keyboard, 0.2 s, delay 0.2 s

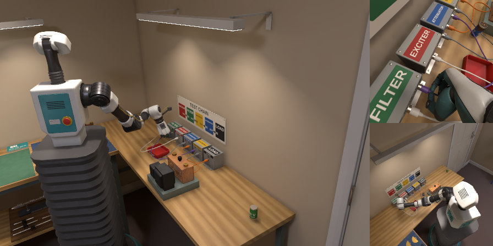R -183 954 1897, 3 84 54, 45 47 -76, 0, tips 18 38 106, 19 53 107, 6 45 63, -10 42 56, -22 42 52. Base. Camera 997, -3 41 91, 100 6 0

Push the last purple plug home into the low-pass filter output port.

> d5 r3 w3 e1 j1
